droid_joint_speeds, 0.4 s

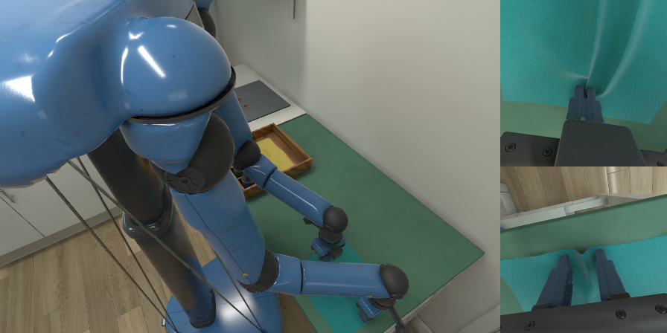R joints 10 5 79 0 -83 -120, 451 -279 13, 0 0 -100, -94 -34 0, 32. L joints -46 14 66 0 -80 -24, 382 -95 13, 1 0 -100, -94 -34 -1, 2. Torso joints 774. Base. Camera 132 -509 920, 5 70 -71, 99 -14 -7

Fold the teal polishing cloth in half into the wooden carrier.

[-0.01, -0.01, 0.01, -0.01, 0.01, 0.01, 0.75, 0.00, 0.00, 0.00, 0.00, 0.00, 0.00, 0.98, 0.000, 0.000, 0.000, 0.000]
